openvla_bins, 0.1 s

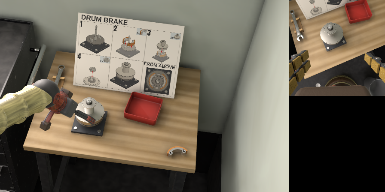R -234 59 1577, 16 24 96, 89 39 -24, 132. Base. Camera 1447, 7 -66 -75

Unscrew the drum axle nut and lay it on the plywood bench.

129 126 132 127 133 152 222 128 128 128
